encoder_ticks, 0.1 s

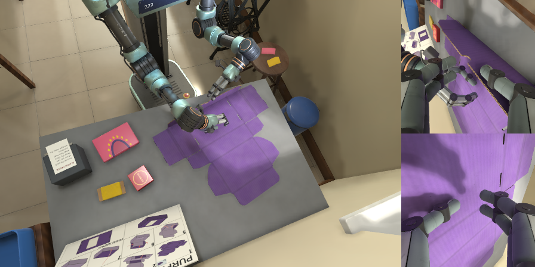R joints 31 -10 76 29 -95 -72, 595 -16 27, 13 63 -77, 8 76 64, 27, tips 0 -20 143, 12 24 146, -12 24 146. L joints 7 -8 112 47 -96 -56, 482 16 89, 23 -81 -54, -19 51 -84, 34, tips 0 26 145, 12 -24 147, -12 -24 147. Torso joints 627. Base. Camera 789 -351 895, -22 26 -94, 54 84 11
2398,1931,2917,2382,972,1224,27,0,-20,143,12,24,146,-12,24,146,2133,1957,3325,2579,953,1406,34,0,26,145,12,-24,147,-12,-24,147,627,0,0,2048

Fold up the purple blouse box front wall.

2391,1932,2887,2387,991,1216,63,0,-55,148,12,24,146,-12,24,146,2199,1957,3239,2574,961,1383,37,0,27,144,12,-28,147,-12,-28,147,626,0,0,2048
